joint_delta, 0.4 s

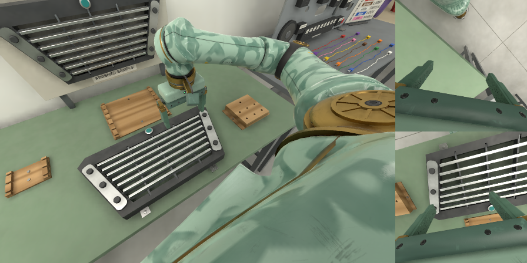R joints 69 58 -59 126 131 -132 121, 382 -255 183, 0 0 -100, 17 98 0, 110. L joints 69 82 -75 137 111 -102 106, 313 328 131, 1 0 -100, -33 94 0, 110. Torso joints 365. Base. Head -44 53. Camera 111 -51 543, 44 -42 -80, -69 -72 0

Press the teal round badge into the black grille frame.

done
